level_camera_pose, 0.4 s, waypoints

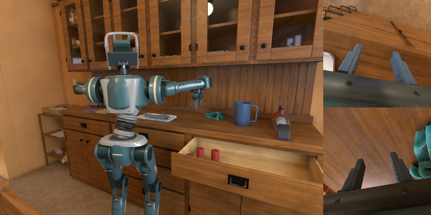R 301 300 1488, 0 100 0, 75 0 66, 48. L -400 302 1558, 0 100 0, -89 0 45, 56. Base. Camera 599, -1 20 98, 100 3 0
R575575622500600500575500566048 L400575639500600500411500545056 B500500500

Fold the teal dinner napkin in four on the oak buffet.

R603579618499600501576500565048 L400576639
